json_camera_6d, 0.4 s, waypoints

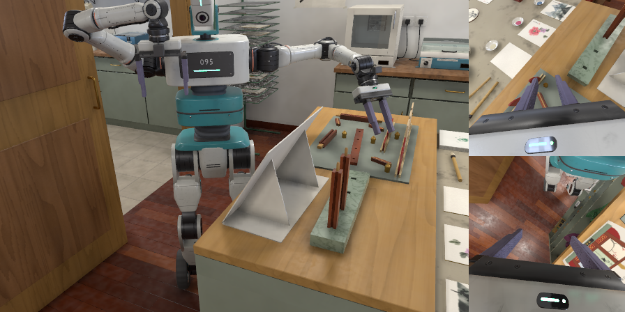R -230 -213 1272, 3 91 42, 100 -5 3, 128. L 527 -92 1350, 22 95 -23, -95 16 -26, 46. Base. Camera 663, -3 -91 -42
{"right": {"position": [-0.230, -0.213, 1.272], "rotation": [-0.046, -0.419, 0.907, 0.998, -0.049, 0.028], "gripper": 0.128}, "left": {"position": [0.527, -0.092, 1.350], "rotation": [0.208, -0.273, -0.939, -0.954, 0.156, -0.256], "gripper": 0.046}, "base": [0.000, 0.000, 0.000]}

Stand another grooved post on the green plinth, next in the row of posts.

{"right": {"position": [-0.230, -0.214, 1.272], "rotation": [-0.046, -0.419, 0.907, 0.998, -0.049, 0.028], "gripper": 0.128}, "left": {"position": [0.594, -0.107, 1.488], "rotation": [0.395, -0.215, -0.893, -0.866, 0.236, -0.440], "gripper": 0.046}, "base": [0.000, 0.000, 0.000]}
